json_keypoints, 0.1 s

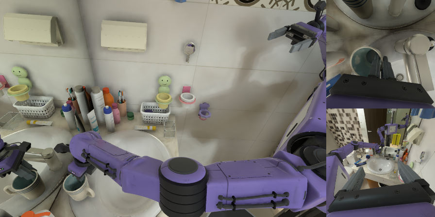R 304 -159 550, 41 86 -29, 91 -38 17, 94. L 616 583 80, 25 20 -95, 42 -91 -8, 10. Camera 185 623 684, 53 -59 -61, -71 -70 7
{"right": {"points": [254.9, -263.0, 584.8, 252.4, -137.8, 540.5, 356.2, -180.9, 559.4]}, "left": {"points": [586.4, 558.9, 193.3, 622.4, 569.2, 78.3, 609.8, 596.6, 80.8]}}

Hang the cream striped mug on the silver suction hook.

{"right": {"points": [255.4, -262.9, 584.9, 252.8, -137.7, 540.5, 356.6, -180.8, 559.5]}, "left": {"points": [586.1, 559.2, 191.3, 620.4, 573.1, 76.7, 612.1, 591.2, 78.2]}}
